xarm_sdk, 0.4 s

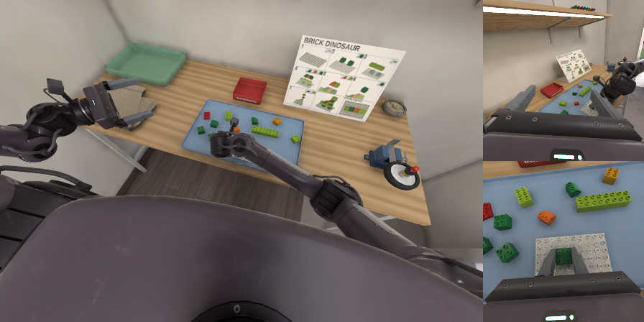R 493 138 36, 58 -5 -81, -8 -100 0, 30. L 420 402 301, 70 -70 -10, -70 -67 -25, 110. Camera 113 18 635, 45 11 -88, 24 -97 0
right.set_servo_cartesian([493.4, 138.5, 36.2, 179.9, -35.6, -4.6])
right.set_gripper_position(234)
left.set_servo_cartesian([420.3, 402.2, 300.5, -110.9, -74.3, -114.7])
left.set_gripper_position(850)

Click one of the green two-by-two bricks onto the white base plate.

right.set_servo_cartesian([493.4, 138.3, 32.6, 179.7, -35.4, -4.5])
right.set_gripper_position(3)
left.set_servo_cartesian([422.3, 403.3, 299.3, -111.2, -74.4, -114.5])
